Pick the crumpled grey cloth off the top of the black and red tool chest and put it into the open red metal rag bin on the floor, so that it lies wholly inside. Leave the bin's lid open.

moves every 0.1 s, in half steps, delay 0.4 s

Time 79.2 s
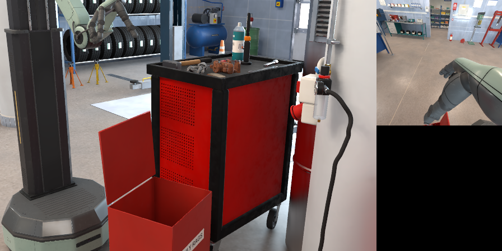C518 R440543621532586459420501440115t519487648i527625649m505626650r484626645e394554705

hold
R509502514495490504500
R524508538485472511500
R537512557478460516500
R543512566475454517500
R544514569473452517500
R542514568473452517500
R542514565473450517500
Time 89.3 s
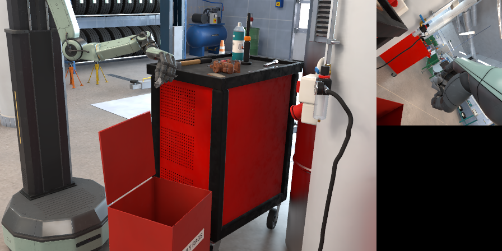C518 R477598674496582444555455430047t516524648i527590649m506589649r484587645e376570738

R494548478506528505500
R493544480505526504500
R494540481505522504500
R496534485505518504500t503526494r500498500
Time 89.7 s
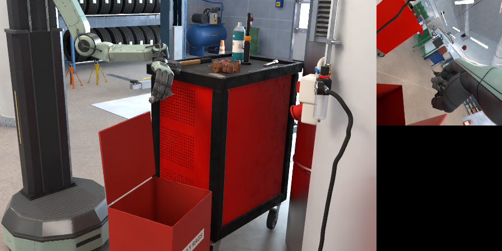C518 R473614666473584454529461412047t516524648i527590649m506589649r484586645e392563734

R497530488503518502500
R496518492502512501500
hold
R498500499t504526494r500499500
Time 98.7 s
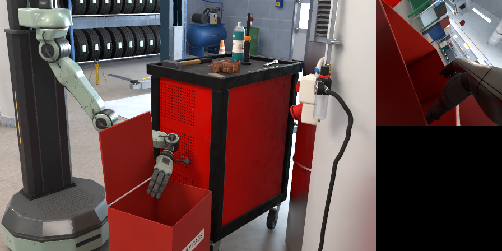C518 R471710662463586464509464407115t520487648i528625649m505625650r483626646e401657730

R497400500491500491500
R500412500493500490500
R500426500493502492500
R500442500495502494500
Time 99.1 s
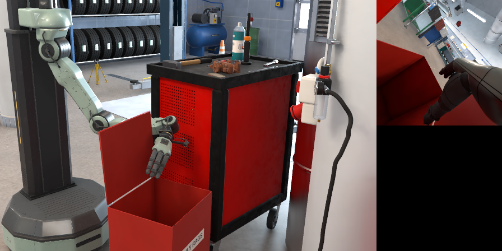C518 R470687662469586460506460409115t520487647i528625649m505625650r483626646e399659731

R500468500
hold
hold
hold
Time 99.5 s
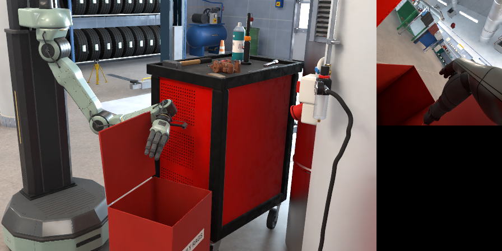C518 R470668662475586456503455411115t520487647i528625649m505625650r483626646e400658731

hold
hold
hold
hold
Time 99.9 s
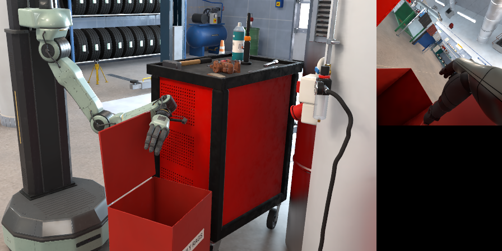C518 R470666661476586455502454411115t520487647i528625649m505625650r483626646e400658731

hold
hold
hold
hold
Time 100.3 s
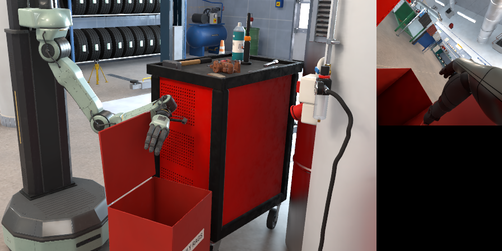C518 R470666661476586455502454411115t520487647i528625649m505625650r483626646e400658731

hold
hold
hold
hold
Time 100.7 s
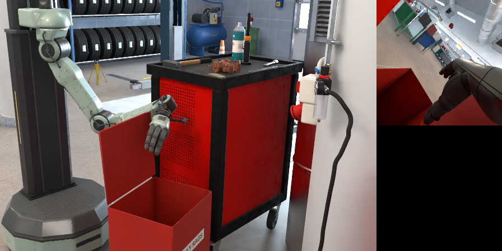C518 R470666661476586455502454411115t520487647i528625649m505625650r483626646e400658731

done
